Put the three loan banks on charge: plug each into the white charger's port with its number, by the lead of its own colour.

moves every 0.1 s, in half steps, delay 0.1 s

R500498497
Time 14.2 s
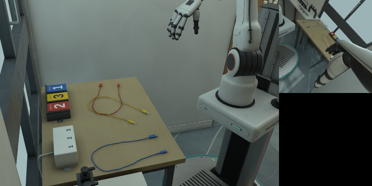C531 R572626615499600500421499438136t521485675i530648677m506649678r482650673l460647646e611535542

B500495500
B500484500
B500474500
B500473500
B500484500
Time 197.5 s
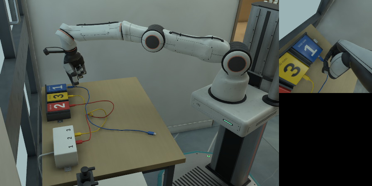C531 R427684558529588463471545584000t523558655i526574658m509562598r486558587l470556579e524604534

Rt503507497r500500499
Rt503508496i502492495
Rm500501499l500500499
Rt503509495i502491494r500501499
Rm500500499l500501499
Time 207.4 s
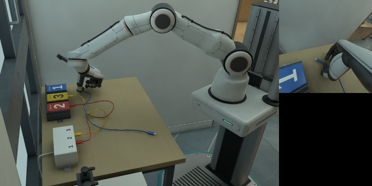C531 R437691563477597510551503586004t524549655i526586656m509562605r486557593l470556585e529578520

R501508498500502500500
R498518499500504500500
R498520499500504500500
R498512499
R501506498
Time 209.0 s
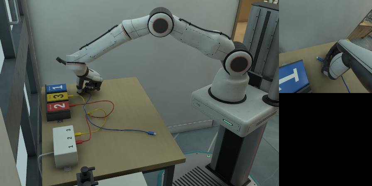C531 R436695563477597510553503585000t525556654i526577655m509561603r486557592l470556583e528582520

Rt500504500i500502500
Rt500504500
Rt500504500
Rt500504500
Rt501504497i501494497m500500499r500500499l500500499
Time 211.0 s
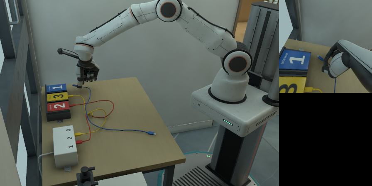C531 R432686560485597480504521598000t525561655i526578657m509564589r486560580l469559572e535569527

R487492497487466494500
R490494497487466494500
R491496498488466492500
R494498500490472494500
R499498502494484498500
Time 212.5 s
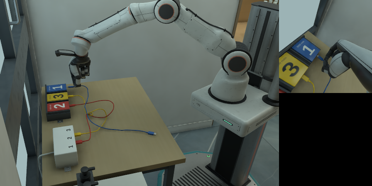C531 R428685558504597478464522591000t525561655i527578657m509564588r486561579l469559572e534571528

R502496494519494503500t500511494i501489494
R503496497512496502500t501510494i502490494
R501498498t501509495i502490495
hold
hold
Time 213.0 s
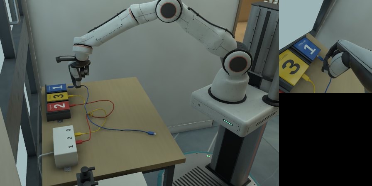C531 R428685558502600491460509591000t525561655i527578657m509564589r486561579l469559572e535569525

hold
R503494500510500498500
R503494500517502496500
R501496496t501511494i502489494
R500498497504502498500t501512493i502488493
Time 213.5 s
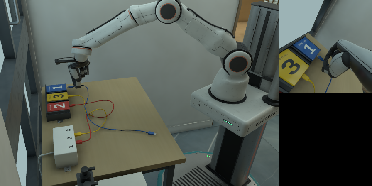C531 R428684559504600497461504592000t525561655i526578658m509564589r486561579l469559572e534570523

R497498500t502514492i503486492
R497498497t501510494i502489494r500500499
R495498496i502490495
R494496495
R494496498t501512493i502488493
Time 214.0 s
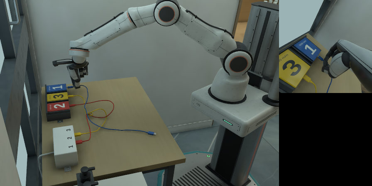C531 R427684558505600499462503592000t525561655i526578658m509564589r486561579l469559572e533572522

R493496496t502514492i503486492
Rt502515491i503485491
Rt503517490i504483490
Rt503519488i504481488
Rt503520487i504480487
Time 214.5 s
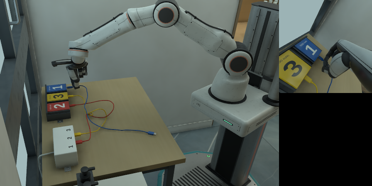C531 R426685558505600499462503592000t524561655i526578658m509564589r486561579l469559572e532573522

hold
R495492496
R494490495
R491490495
R490492494
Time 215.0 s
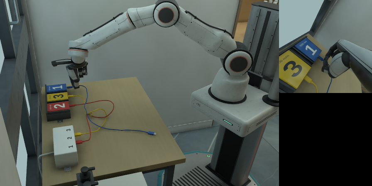C531 R426684558505600499462503592000t525561655i527578658m509564589r486561579l469559572e532573522

R491494495
R491494495
hold
hold
R495494496t502517489i502482489m500499502r500500501l501499501
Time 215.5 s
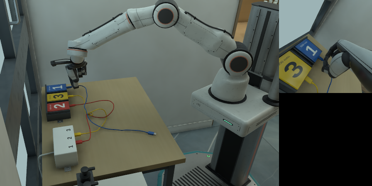C531 R426684558505600499462503592000t525561655i527578658m509564589r486561579l469559572e532574522

R501496498t501506494i501492493m500498507r500500504l501498505
R501498498t499492499i498503497m499501510r500497510l501497510
R501494498t499488501i497507499m500499513r500496511l501498506
R507476501t500487501i498508501m500499510
R520458501t500494500r500499504l500500502
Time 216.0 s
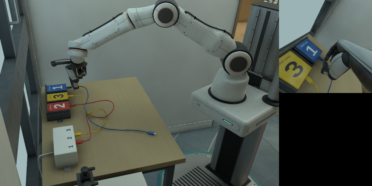C531 R426684558505600499461503592000t525552655i526582656m509562602r486557590l469556580e532573522

R540448490496490492500r500500503
R559452471492478485500i500499500l500500502
R567468455486460480500i500499500l501500502
R571490444480444478500l501500502
R572500440478436479500
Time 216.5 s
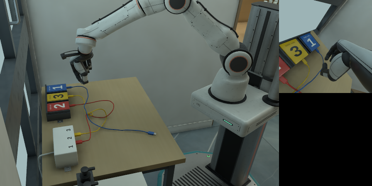C531 R439674550517598494443514581003t525548654i525585657m509562605r486557594l470556583e542559522

R571500437480436483500l500499501
R571500437482438487500
R570500439482440490500
R569500440481444492500
R566500441482446493500
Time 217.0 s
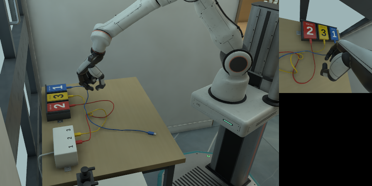C531 R458674534533594495411533533003t525548654i525585657m509562605r486557594l469555584e554548521

R565502442483448496500
R565502442483448496500
R565502442483448496500
R563502444483450499500
R565502442483450499500
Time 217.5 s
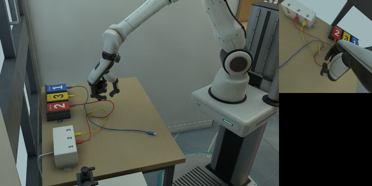C531 R476675518537593501409537482003t525548654i525585657m509562605r486557594l469555584e562541520

R565502442480448499500
R565504442479448500500
R566504441477448502500
R569504438478446505500
R569506438475446508500
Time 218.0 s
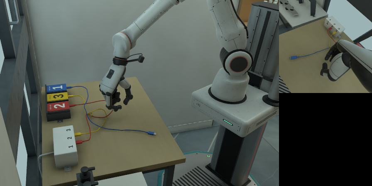C531 R493676502533594504429528435003t525548654i525585657m509562605r486557594l469555584e568538519

R567514439474446509500
R563522444475448508500
R554530452478456508500
R545536459481466504500
R533536470487478500500
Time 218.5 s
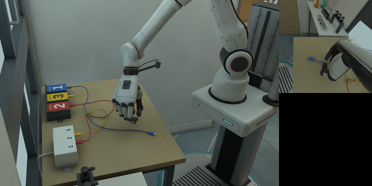C531 R508681487523597499466507406003t525548654i525585657m509562605r486557594l469555584e567538517

R525532479494488498500
R513516490
hold
hold
R500500500498500499500
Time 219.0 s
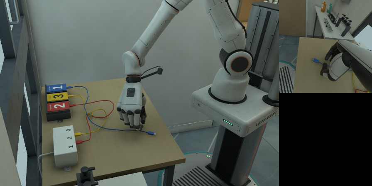C531 R513686483524597498473504404003t525548654i525585657m509562605r486557594l469555584e562541517

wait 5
R502500501
hold
hold
hold
R513512498
R524526494
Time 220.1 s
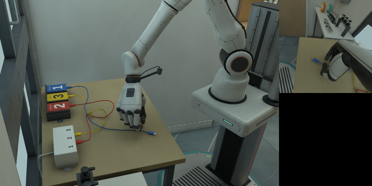C531 R513687483524597497474504404003t525548654i525585657m509562605r486557594l469555584e562542517

R521530494
R514524496
R508522499
R506520500
hold
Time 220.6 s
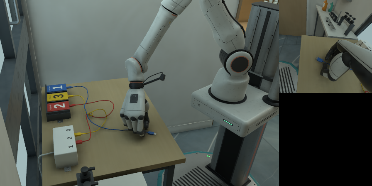C531 R517694482525597497474504404003t525548654i525585657m509562605r486557594l469555584e558544516

R500502500
hold
R502502501i500501501
Rt500502500i500498501
Rt499505501i500496501
Rt500505500
Rt500504500i500496500
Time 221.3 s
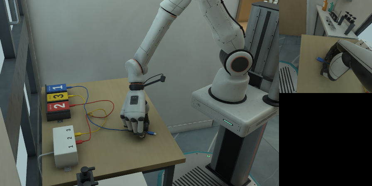C531 R517695482524597497473503404000t525551654i526582656m509562605r486557594l469555584e558544516

Rt500503500i501495500
Rt500503500
Rt499503500i500496500
Rt500503500i500496500
Rt500503500i500496500
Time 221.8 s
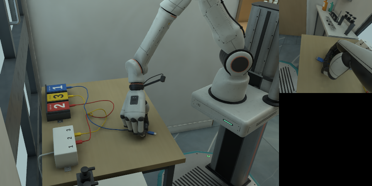C531 R517695482524597497473503404000t525556654i527576656m509562605r486557594l469555584e558544516

Rt500504500i501495499
Ri500499500
Rt500506497i501493496m500500498r500500498l501501499
Rt502513493i503486492m500499495r500500496l501501496
Rt503519489i504481488r500500496
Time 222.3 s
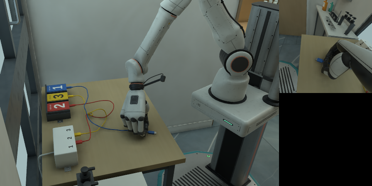C531 R517695482524597497473503404000t524557655i526575657m509562605r486557594l470555584e558544516

R501502498500498500500m500500495r500500496l501501496
R503502500m500500495r500500496l501501497
Rr500500496l501501497
Rm500500496r500501496l500501497
Rm500500496r500501496l500501497
